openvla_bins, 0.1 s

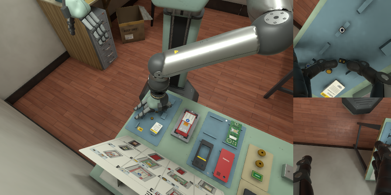R -241 -255 625, 5 54 84, 93 28 -23, 126, tips 0 -75 145, 23 74 147, 0 74 147, -23 74 147. L 48 65 735, 2 54 84, 99 -14 6, 16, tips 0 18 129, 23 -99 132, 0 -16 131, -23 -99 132. Base. Camera 660, -5 -54 -84

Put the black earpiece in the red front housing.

128 128 128 128 128 128 255 128 128 128 128 128 128 128 128 128 128 128 128 128 128 128 128 128 128 31 128 128 128 128 128 128 128 128 128 128 128 128 128 128 128
